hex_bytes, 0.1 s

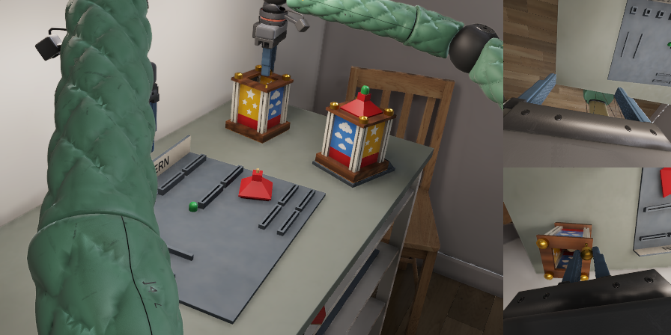R 84 507 1443, 0 100 0, -35 0 -94, 22. L -144 369 664, 0 100 0, 52 0 85, 110. Base. Camera 709, 4 48 87, 100 -8 0

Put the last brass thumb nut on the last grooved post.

7FF7FC86A800800800D8E800800800800800800000800800800
